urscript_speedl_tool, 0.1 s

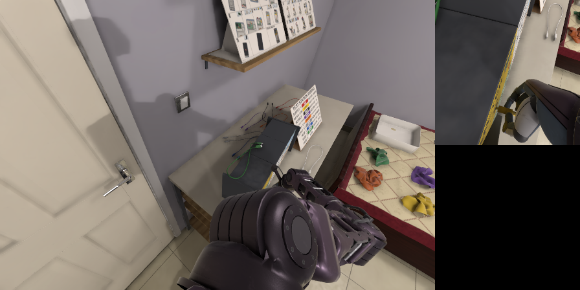R 211 711 400, -67 72 -17, 53 63 56, 0, tips 8 29 90, 16 45 93, 5 37 53, -9 36 47, -18 35 43. Base. Head -65 44. Camera 1645, 0 70 71, 100 0 0

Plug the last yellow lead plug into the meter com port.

speedl(in_tool([0.000, 0.000, 0.000, 0.00, 0.00, 0.00]), a=5)
rq_move(255)
set_thumb([-0.004, -0.002, 0.014])
set_index([0.000, 0.000, 0.000])
set_middle([0.000, 0.000, 0.000])
set_ring([0.000, 0.000, 0.000])
set_little([0.000, 0.000, 0.000])
set_base([0.000, 0.000, 0.00])
set_head([0.00, 0.00])
